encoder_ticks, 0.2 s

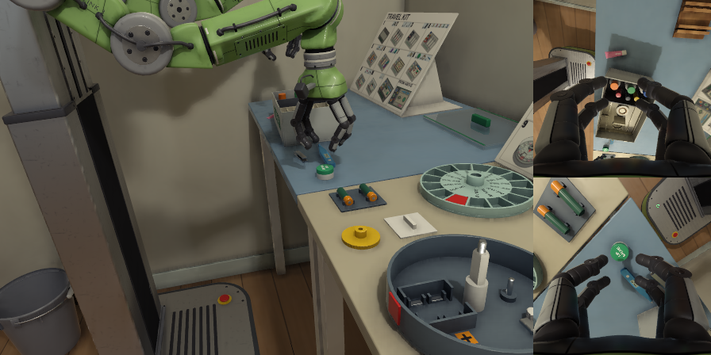R joints -3 -32 68 65 136 125 -1, 425 -185 876, 0 1 -100, -76 65 0, 38, tips 18 -27 146, 18 27 146, -18 27 147, -18 -27 147. L joints 15 -28 84 60 66 -155 -121, 436 286 998, 0 1 -100, 99 14 0, 42, tips 18 29 146, 18 -29 146, -18 -29 146, -18 29 146. Torso joints 778. Base. Camera 221 -913 1147, 10 91 -41, 98 -15 -11
2014,1685,2821,2784,3595,3475,2040,38,18,-27,146,18,27,146,-18,27,147,-18,-27,147,2217,1728,2999,2726,2798,287,671,42,18,29,146,18,-29,146,-18,-29,146,-18,29,146,778,0,0,2048

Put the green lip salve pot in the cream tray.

2004,1692,2820,2778,3590,3477,2048,38,18,-27,146,18,27,146,-18,27,147,-18,-27,147,2226,1742,2989,2720,2799,290,662,42,18,29,146,18,-30,146,-18,-28,146,-18,29,146,778,-9,-19,2048
